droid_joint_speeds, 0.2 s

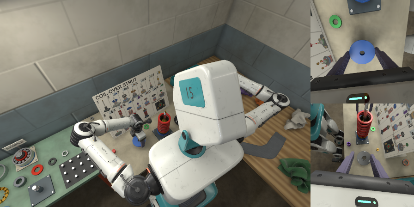R joints 61 94 -56 114 -55 78 -64, 357 -315 1031, 7 57 -82, 99 -12 0, 56. L joints 100 23 -125 110 -92 58 1, 385 97 832, 0 0 -100, -99 -10 0, 89. Torso joints 387. Base. Camera -60 246 1856, 52 -31 -80, -50 -87 2

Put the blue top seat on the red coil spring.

[0.00, 0.00, 0.00, 0.00, 0.00, 0.00, 0.00, 0.56, 0.21, 0.05, 0.17, 0.12, 0.23, 0.19, -0.03, 0.39, 0.000, 0.000, 0.000, 0.00]
